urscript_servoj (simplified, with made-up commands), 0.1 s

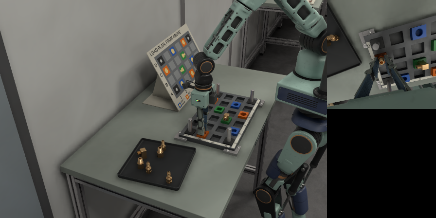R joints -67 40 -7 105 8 35 39, 264 422 53, 0 -1 -100, 27 -96 0, 21. Torso joints 434. Base. Camera -430 1372 871, 59 -62 -53, -74 -67 -4
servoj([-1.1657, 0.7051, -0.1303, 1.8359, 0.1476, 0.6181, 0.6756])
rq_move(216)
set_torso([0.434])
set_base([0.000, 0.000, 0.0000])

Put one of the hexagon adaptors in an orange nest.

servoj([-1.1667, 0.7062, -0.1316, 1.8370, 0.1501, 0.6159, 0.6804])
rq_move(188)
